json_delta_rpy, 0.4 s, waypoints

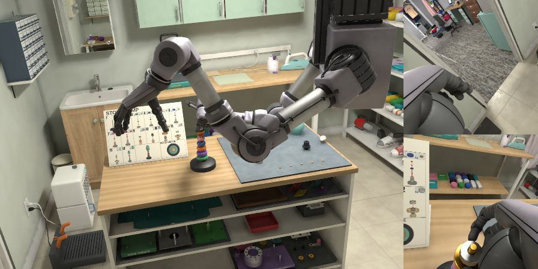R 604 -318 203, 36 -3 -93, -22 -98 -5, 21, tips 15 22 109, 23 71 110, 5 43 74, -11 40 66, -27 38 59. L 592 425 535, 0 0 -100, -100 0 0, 96, tips 15 12 123, 26 -105 124, 5 -106 125, -16 -106 122, -40 -102 103. Base. Camera 254 1270 901, 19 -89 -41, -98 -18 -8

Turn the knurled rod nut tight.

{"right": {"position": {"x": 0.8, "y": -1.0, "z": 0.2}, "rotation": {"roll": -0.6, "pitch": -0.6, "yaw": 53.0}, "grip": 0.22, "thumb": {"thumb_x": 0.1, "thumb_y": 0.1, "thumb_z": 0.0}, "index": {"index_x": 0.5, "index_y": -0.1, "index_z": 0.1}, "middle": {"middle_x": 0.0, "middle_y": 0.0, "middle_z": 0.1}, "ring": {"ring_x": -0.1, "ring_y": 0.0, "ring_z": 0.1}, "little": {"little_x": -0.1, "little_y": 0.0, "little_z": 0.1}}, "left": {"position": {"x": 0.2, "y": -0.3, "z": -0.2}, "rotation": {"roll": 0.0, "pitch": -0.1, "yaw": 0.0}}}
